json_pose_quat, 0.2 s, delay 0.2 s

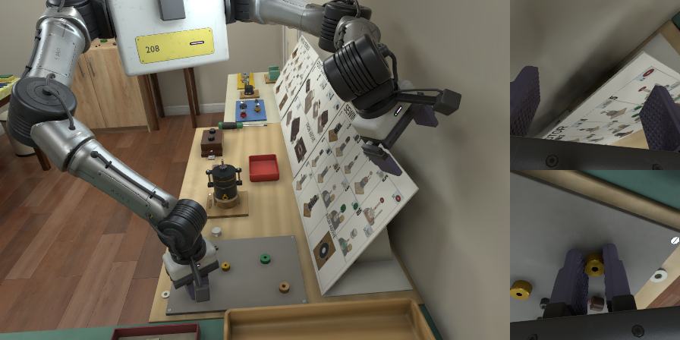R 576 -123 824, 0 1 -100, 17 -98 -1, 18. L 702 254 1131, 11 60 -79, 21 -79 -57, 94. Base. Camera 1088 -167 1415, -79 30 -53, 38 92 -5
{"right": {"position": [0.576, -0.123, 0.824], "rotation": [0.003, -0.996, -0.088, 0.001], "gripper": 0.018}, "left": {"position": [0.702, 0.254, 1.131], "rotation": [0.312, -0.942, -0.085, -0.088], "gripper": 0.094}, "base": [0.000, 0.000, 0.000]}

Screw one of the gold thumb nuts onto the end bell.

{"right": {"position": [0.571, -0.119, 0.842], "rotation": [0.003, -0.996, -0.094, -0.001], "gripper": 0.000}}
